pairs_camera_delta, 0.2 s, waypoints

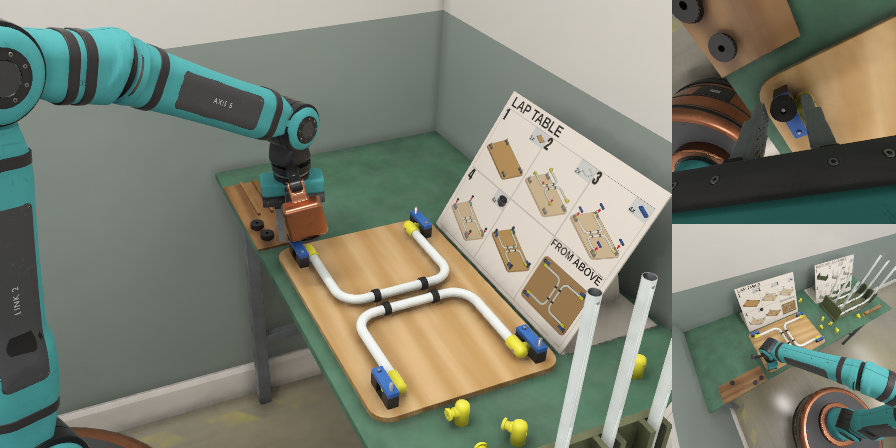R -77 16 1441, 2 84 53, 99 -10 12, 36. Camera 1546, -1 -84 -54

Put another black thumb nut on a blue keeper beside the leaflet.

position x=-8 y=-26 z=-7 rotation rx=-0.1 ry=-3.2 rz=-2.0
